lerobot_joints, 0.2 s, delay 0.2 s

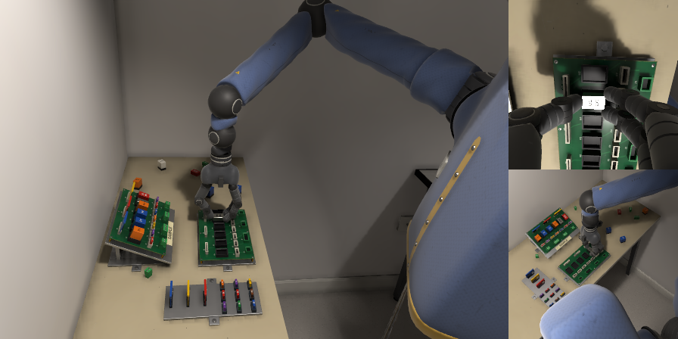R joints 107 35 -125 113 -62 3 -41, 695 -190 48, 1 0 -100, -90 -43 -1, 27, tips 0 -26 176, 15 24 178, -15 23 178. Torso joints 704. Base. Camera 312 745 748, 25 -84 -47, -94 -32 7
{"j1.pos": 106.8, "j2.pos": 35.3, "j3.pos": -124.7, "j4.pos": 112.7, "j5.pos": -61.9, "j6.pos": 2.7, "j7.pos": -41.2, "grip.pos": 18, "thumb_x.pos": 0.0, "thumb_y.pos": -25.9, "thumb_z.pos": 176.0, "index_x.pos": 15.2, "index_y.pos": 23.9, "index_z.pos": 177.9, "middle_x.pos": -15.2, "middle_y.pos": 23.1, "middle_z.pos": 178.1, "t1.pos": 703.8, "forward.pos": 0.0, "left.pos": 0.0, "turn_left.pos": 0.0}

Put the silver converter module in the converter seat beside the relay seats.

{"j1.pos": 107.7, "j2.pos": 35.7, "j3.pos": -124.2, "j4.pos": 113.4, "j5.pos": -62.7, "j6.pos": 3.4, "j7.pos": -40.9, "grip.pos": 22, "thumb_x.pos": 0.0, "thumb_y.pos": -28.9, "thumb_z.pos": 176.0, "index_x.pos": 15.2, "index_y.pos": 26.9, "index_z.pos": 177.9, "middle_x.pos": -15.2, "middle_y.pos": 26.1, "middle_z.pos": 178.1, "t1.pos": 703.9, "forward.pos": -0.1, "left.pos": 0.1, "turn_left.pos": 0.0}
